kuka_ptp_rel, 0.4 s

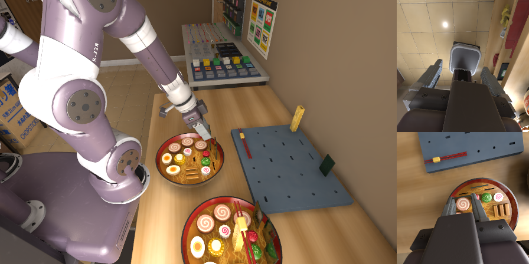R joints 25 -10 32 127 -56 25 105, 290 -382 149, 8 -43 -90, -98 -19 0, 39. L joints -21 -3 44 105 0 34 21, 341 78 104, 0 0 -100, 0 -100 0, 94. Torso joints 653. Base. Camera -208 -423 594, 74 10 -67, 10 -99 -3

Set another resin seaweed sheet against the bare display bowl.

R: PTP_REL {A1 -0.57, A2 -1.06, A3 2.59, A4 -1.00, A5 -2.95, A6 -0.12, A7 3.53}
R: GRIP(28.9)
